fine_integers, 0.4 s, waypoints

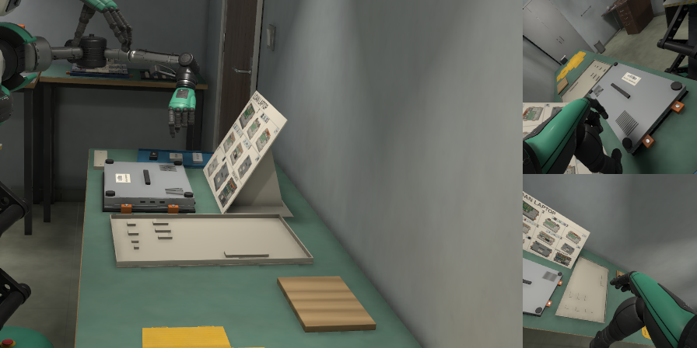R 439 -196 443, 0 0 -100, 100 0 0, 96, tips 15 -12 123, 21 106 124, 4 106 125, -13 107 122, -28 104 102. L 540 279 137, 0 0 -100, 0 100 0, 39, tips 15 -10 114, 15 -84 117, 6 -44 74, -10 -40 66, -21 -40 59. Base. Camera 895 -1898 658, -4 96 -27, 99 6 8
43857,-19616,44262,22211,22215,-22,9600,1495,-1203,12307,2111,10564,12424,395,10633,12532,-1254,10668,12163,-2815,10435,10223,54013,27894,13657,37,31369,-16,3891,1460,-1002,11433,1466,-8425,11675,596,-4362,7399,-1023,-4033,6582,-2122,-3952,5904,0,0,0

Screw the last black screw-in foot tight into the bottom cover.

43811,-19565,44282,22204,22210,-14,9600,1492,-1200,12307,2112,10562,12425,393,10631,12533,-1256,10666,12164,-2816,10434,10224,49876,27462,15276,39,31402,-50,3934,1416,-907,11569,1459,-8416,11685,574,-4375,7387,-1029,-4032,6576,-2086,-3948,5912,-4,14,2
